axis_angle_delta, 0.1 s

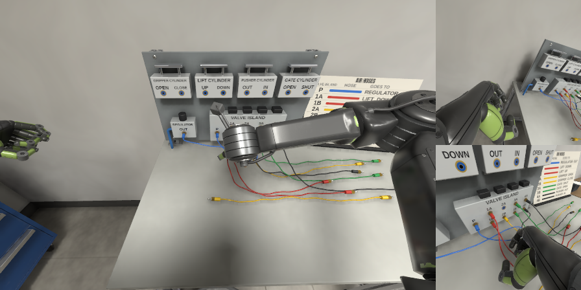R 485 -41 979, 36 41 -84, 62 -77 -12, 15, tips 17 25 107, 17 68 108, 7 43 74, -10 40 66, -22 39 60. L 409 431 1087, 14 -78 -61, -98 -17 -1, 15, tips 17 -25 106, 17 -68 108, 7 -43 74, -10 -40 66, -21 -39 60. Base. Camera 106 1 1342, 76 -1 -65, -2 -100 0

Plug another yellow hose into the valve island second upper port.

right position: -5.1 1.7 -2.7; rotation: -0.02 0.02 1.00 14.3; gripper: 1.5; thumb: 0.0 0.0 0.0; index: 0.0 0.0 0.0; middle: 0.0 0.0 0.0; ring: 0.0 0.0 0.0; little: 0.0 0.0 0.0
left position: 0.0 0.0 0.0; thumb: 0.0 0.0 0.0; index: 0.0 -0.1 0.0; middle: 0.0 0.0 -0.1; ring: 0.0 0.0 0.0; little: 0.0 0.0 0.0
base: 0.0 0.0 0.0
